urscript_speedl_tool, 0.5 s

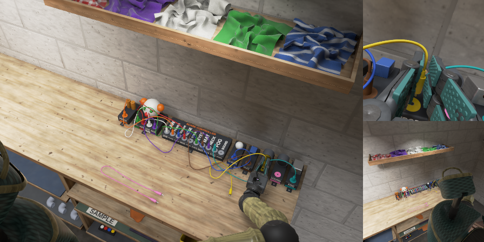R 381 1306 897, 43 0 90, 90 0 -43, 11. Camera 2249, 0 75 66, 100 0 0

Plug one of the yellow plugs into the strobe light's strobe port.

speedl(in_tool([-0.022, 0.001, 0.003, 0.00, 0.00, 0.00]), a=5)
rq_move(255)
